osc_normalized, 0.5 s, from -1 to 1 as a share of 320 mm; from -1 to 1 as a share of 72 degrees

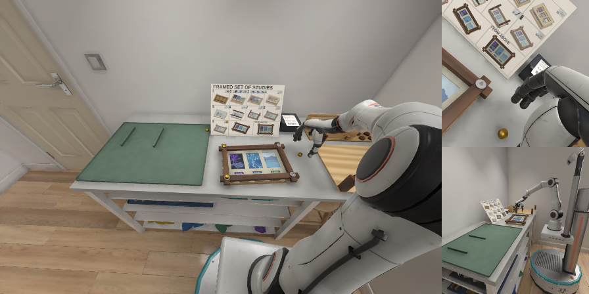R 604 -171 87, 0 0 -100, 95 31 -1, 94, tips 22 11 177, 33 126 178, 9 127 178, -14 58 93, -31 56 84. Base. Camera 22 167 609, 70 10 -71, 15 -99 0

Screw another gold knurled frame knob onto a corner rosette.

[0.009, -0.012, -0.019, 0.002, 0.005, 0.129, 0.19, 0.000, 0.037, 0.000, 0.000, -0.059, 0.001, 0.000, -0.063, 0.000, 0.000, 0.000, 0.000, 0.000, 0.000, 0.000, 0.000, 0.000, 0.000]
